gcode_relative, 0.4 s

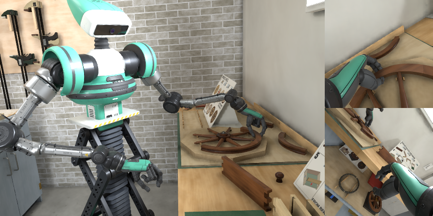R 369 -102 854, 36 20 -91, 58 71 39, 26, tips 15 26 124, 24 67 125, 6 67 125, -10 40 66, -21 39 60. L 516 475 903, 14 -11 -98, -79 -61 -4, 18, tips 16 -33 124, 24 -66 125, 6 -66 125, -10 -43 56, -22 -41 51. Base. Camera 986 -684 1344, -66 71 -23, 74 67 -7

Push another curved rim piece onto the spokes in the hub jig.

T1 G91 G1 X0.0 Y0.0 Z0.0 A0.0 B0.0 C0.0 S26.1
T2 G91 G1 X0.2 Y-0.3 Z5.1 A0.0 B0.0 C0.0 S23.3
T2 M100 (thumb) -1.6 16.5 4.2
T2 M100 (index) 1.4 -13.1 3.2
T2 M100 (middle) 0.2 -10.7 3.1
